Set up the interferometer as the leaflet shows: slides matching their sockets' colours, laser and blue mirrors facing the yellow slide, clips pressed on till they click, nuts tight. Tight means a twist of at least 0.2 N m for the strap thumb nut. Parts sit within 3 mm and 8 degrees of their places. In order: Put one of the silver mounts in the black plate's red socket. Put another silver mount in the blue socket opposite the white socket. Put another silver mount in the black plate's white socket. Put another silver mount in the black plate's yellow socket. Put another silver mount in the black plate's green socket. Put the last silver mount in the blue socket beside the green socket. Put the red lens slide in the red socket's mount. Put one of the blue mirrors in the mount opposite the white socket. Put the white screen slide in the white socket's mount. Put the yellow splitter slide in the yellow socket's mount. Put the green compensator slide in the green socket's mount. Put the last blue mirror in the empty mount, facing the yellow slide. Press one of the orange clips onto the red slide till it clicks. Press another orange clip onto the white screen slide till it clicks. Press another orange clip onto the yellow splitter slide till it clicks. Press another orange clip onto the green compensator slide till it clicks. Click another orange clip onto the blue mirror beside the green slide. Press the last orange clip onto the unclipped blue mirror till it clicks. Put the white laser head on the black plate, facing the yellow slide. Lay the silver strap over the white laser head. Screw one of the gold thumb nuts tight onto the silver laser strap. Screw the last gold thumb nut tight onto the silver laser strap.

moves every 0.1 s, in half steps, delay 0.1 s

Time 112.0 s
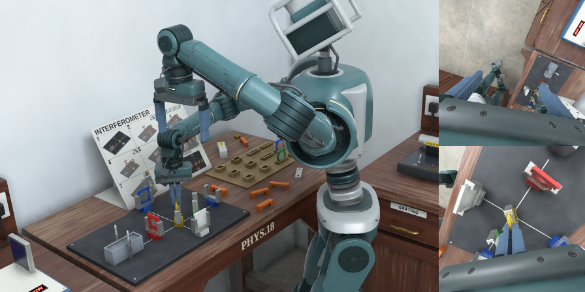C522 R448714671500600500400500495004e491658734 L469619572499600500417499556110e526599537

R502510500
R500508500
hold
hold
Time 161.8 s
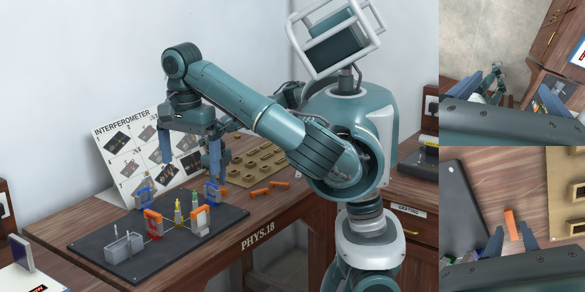C522 R479730729500600500567501574033e551656743 L475619528499600500417499556110e532599493

R498514500
R500506500
hold
hold
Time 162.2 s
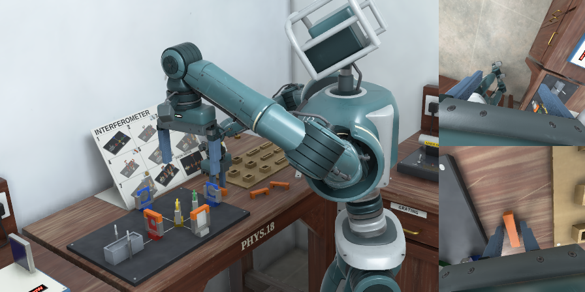C522 R479734729500600499567501574033e550658743 L475619528499600500417499556110e532599493

R500498500502500500467
hold
hold
hold
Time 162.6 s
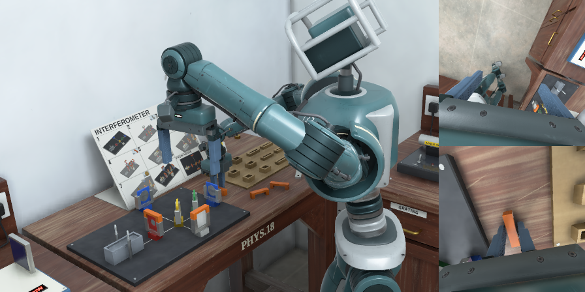C522 R479734729500600500567500574019e550658743 L475619528499600500417499556110e532599493

hold
hold
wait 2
R496468496500506500500
R495432492500514500500
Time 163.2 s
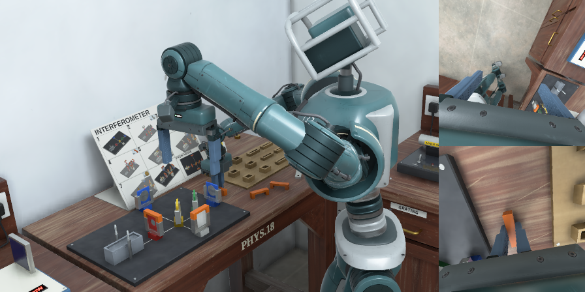C522 R479734729500600500567500574015e550658743 L475619528499600500417499556110e532599493

R491404485500522500500
R488394475498528500500
R479396458498532500500
R468410439500532500500
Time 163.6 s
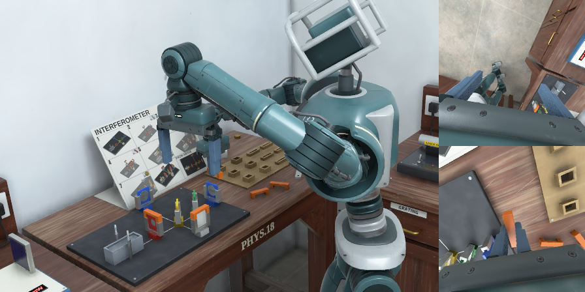C522 R477712724499600500579501561015e551653744 L475619528499600500417499556110e532599493

R458444419500532500500
R449474402500532500500
R446492394500530500500
R446498392500530500500e414520443
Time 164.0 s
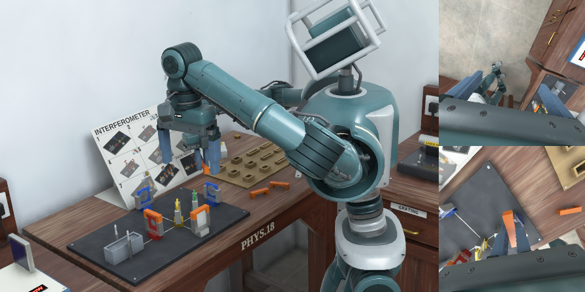C522 R467702706499600500592501540015e538654739 L475619528499600500417499556110e532599493

R446502392498532500500e416514438
R446504396500532500500
R453512408500528500500
R460520421500524502500
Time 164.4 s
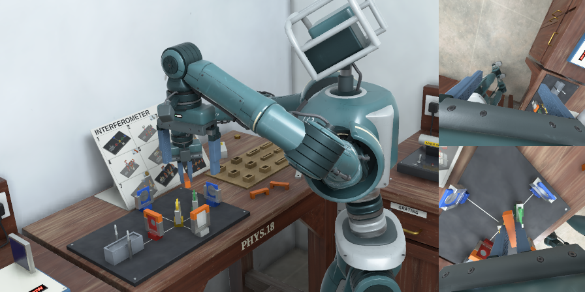C522 R455702683500600500598500518015e519658726 L475619528499600500417499556110e532599493

R470526442498518502500
R481526460500514502500
R492518479
R496506494500502500500
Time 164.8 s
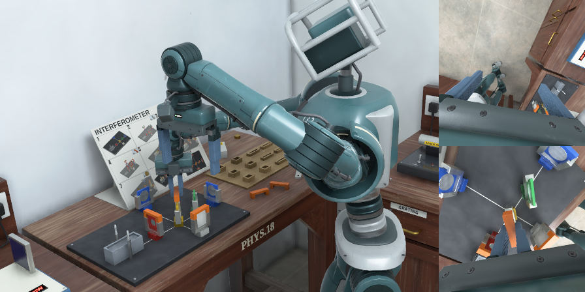C522 R449707672499600500600501505015e511661715 L475619528499600500417499556110e532599493

hold
hold
R500500500
R500506500
R500510500
